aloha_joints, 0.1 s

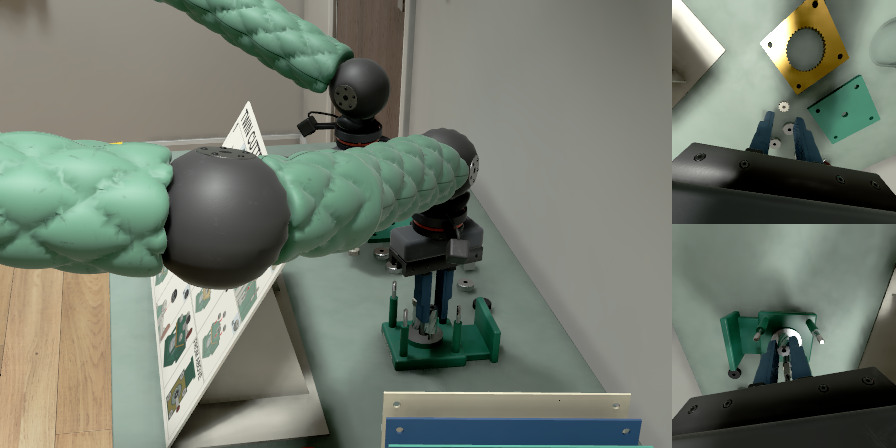R joints 84 2 -104 63 -90 74 132, 881 183 72, 0 0 -100, -94 -35 0, 16. L joints 84 58 -105 91 86 -70 -11, 806 461 64, 0 0 -100, 71 71 1, 28. Torso joints 745. Camera 647 -1041 845, 8 88 -46, 100 -7 2
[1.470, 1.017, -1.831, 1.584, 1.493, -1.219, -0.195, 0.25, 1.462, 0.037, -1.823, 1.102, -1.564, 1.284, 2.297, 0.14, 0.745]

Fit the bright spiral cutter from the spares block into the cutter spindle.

[1.470, 1.017, -1.831, 1.584, 1.493, -1.219, -0.195, 0.25, 1.455, 0.036, -1.825, 1.097, -1.566, 1.278, 2.294, 0.08, 0.745]
